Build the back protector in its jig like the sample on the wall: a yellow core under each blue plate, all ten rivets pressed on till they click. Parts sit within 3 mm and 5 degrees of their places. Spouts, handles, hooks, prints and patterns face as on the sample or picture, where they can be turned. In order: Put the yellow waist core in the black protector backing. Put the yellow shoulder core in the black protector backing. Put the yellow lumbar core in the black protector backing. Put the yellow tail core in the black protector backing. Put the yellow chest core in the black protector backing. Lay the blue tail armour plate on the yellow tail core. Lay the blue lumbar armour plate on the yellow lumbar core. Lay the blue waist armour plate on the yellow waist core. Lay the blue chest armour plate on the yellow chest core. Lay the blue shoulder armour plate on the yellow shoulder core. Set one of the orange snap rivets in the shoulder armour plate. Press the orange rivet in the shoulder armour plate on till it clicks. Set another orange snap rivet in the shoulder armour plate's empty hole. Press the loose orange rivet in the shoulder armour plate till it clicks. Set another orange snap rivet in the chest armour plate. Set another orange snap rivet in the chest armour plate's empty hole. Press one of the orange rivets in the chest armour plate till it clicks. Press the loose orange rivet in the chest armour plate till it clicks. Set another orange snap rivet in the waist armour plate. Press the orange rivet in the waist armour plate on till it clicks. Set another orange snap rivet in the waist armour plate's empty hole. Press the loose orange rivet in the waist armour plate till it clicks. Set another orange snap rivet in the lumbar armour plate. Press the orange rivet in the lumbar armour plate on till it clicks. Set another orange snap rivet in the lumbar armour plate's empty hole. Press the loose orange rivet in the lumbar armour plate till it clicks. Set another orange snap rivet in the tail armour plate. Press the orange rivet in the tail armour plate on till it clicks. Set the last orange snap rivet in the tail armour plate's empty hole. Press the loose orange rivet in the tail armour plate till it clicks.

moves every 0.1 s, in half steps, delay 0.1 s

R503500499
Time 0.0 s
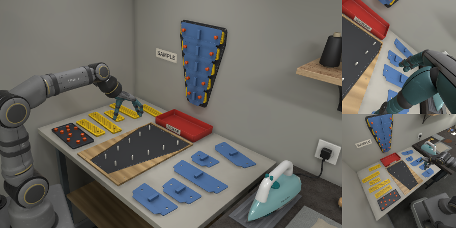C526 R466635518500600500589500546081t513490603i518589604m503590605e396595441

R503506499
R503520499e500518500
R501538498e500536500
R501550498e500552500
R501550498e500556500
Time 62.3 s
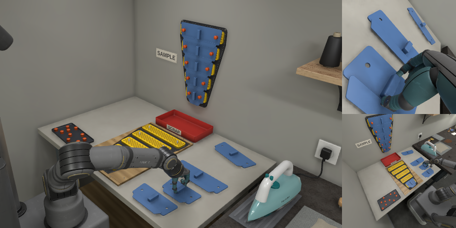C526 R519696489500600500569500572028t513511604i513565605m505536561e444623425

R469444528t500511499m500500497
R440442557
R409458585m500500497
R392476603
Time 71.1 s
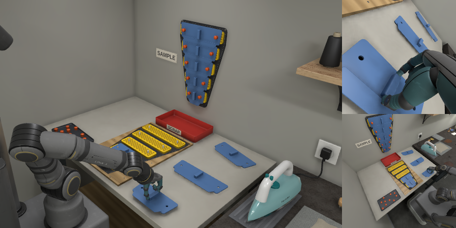C526 R493693477500600500570500571027t513512604i513566605m505537559e411613430

R469458626m500500497
R461478650
R457494661m500500498
R455500664
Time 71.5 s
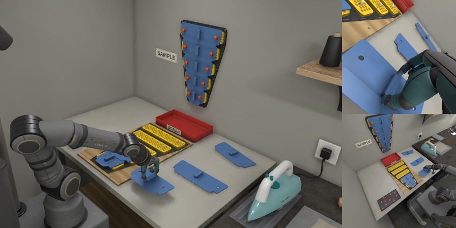C526 R489685494500600499570500571027t513512605i513566605m505537556e410610437

R455502664m500500498
R455502664
R455502664
R455500664m500501498
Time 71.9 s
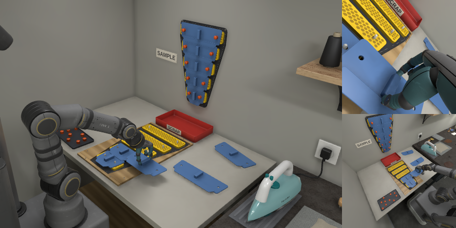C526 R482685521500600499570501571027t513512605i513566605m505537554e414606451

R455500664
R456500658
R465506633
R474508601
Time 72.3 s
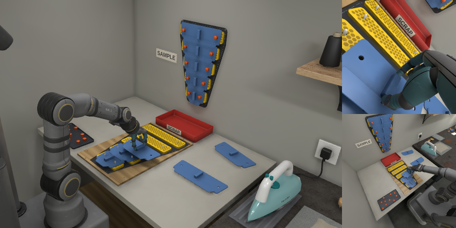C526 R475686548500600499570501571027t513512605i513566605m505538552e421605467

R486508559
hold
R500500507
R502498501
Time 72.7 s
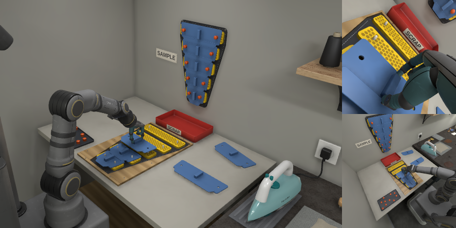C526 R471687561500600500570500571027t513512605i513566605m505538552e424607476

hold
hold
R503506499500498500500
R503512499
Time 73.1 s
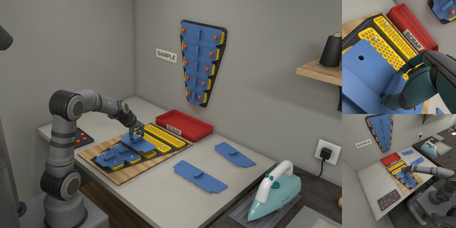C526 R471687561500600500570500571027t513512605i513566605m505538552e424607476

R504518498
R503522499500498500500
R501524498
R501524498
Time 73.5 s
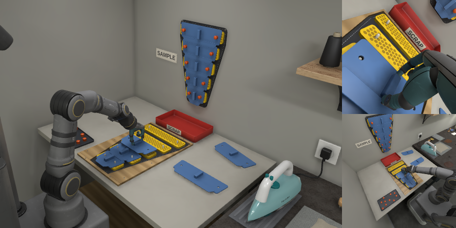C526 R471690561500600500569500572027t513512605i513566605m505538552e425607477

R501516498
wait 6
R501502498
hold
hold
R503500499t500507499i501492499
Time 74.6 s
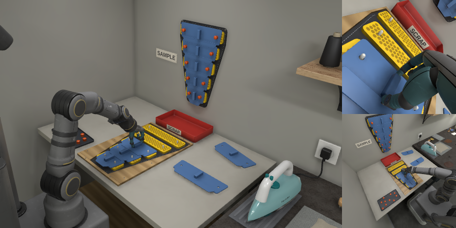C526 R471692561500600500569500572027t513512605i513567605m505538552e425608478

Rt500502500i500497500
Rt500499500i500501500
R501498498t500499500
R501496498t500498500i500502500
R501492498t500498500i500502500
R502478501t500496500i500504500
R502464501t500496500m500500501
